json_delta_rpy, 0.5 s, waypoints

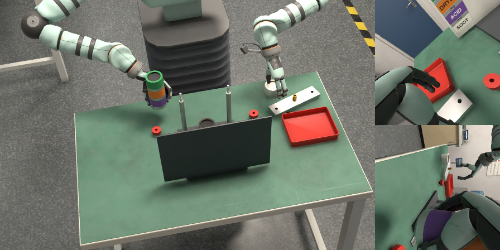R 364 -148 92, 61 4 -79, 0 100 6, 49, tips 12 7 105, 18 69 105, 3 68 105. L 402 243 95, 0 -1 -100, -97 -26 0, 65, tips 13 -1 104, 18 -78 106, 3 -78 105. Base. Camera 1727 -168 1479, -66 5 -75, 17 98 -8

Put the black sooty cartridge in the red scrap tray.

{"right": {"position": {"x": -0.1, "y": -0.7, "z": 0.9}, "grip": 0.42, "thumb": {"thumb_x": 0.8, "thumb_y": 23.0, "thumb_z": -3.0}, "index": {"index_x": -0.7, "index_y": -15.2, "index_z": -2.1}, "middle": {"middle_x": 0.2, "middle_y": -8.4, "middle_z": -1.8}}, "left": {"position": {"x": -6.1, "y": -199.0, "z": 3.2}, "rotation": {"roll": 0.1, "pitch": -0.2, "yaw": -12.6}, "thumb": {"thumb_x": 0.1, "thumb_y": 0.3, "thumb_z": 0.0}, "index": {"index_x": 0.0, "index_y": -0.5, "index_z": 0.0}, "middle": {"middle_x": 0.0, "middle_y": -0.2, "middle_z": 0.0}}, "base": {"forward": 0.0, "left": -0.1, "turn_left": 0.0}}
